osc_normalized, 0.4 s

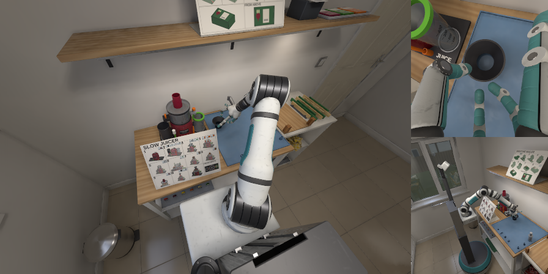R 658 -233 136, 39 37 -85, -48 -70 -53, 37, tips 0 -34 147, 109 -35 133, 14 19 147, -13 18 146, -113 -36 129. Base. Head -20 52. Camera 14 159 857, 58 -21 -79, -34 -94 0

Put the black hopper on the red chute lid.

[-0.024, -0.128, -0.239, 0.188, 0.005, -0.236, 0.76, 0.000, 0.070, -0.021, -0.009, 0.000, 0.010, -0.043, -0.060, -0.020, 0.034, -0.045, -0.020, 0.011, 0.010, 0.014, 0.000, 0.000, 0.000, 0.000, 0.000]
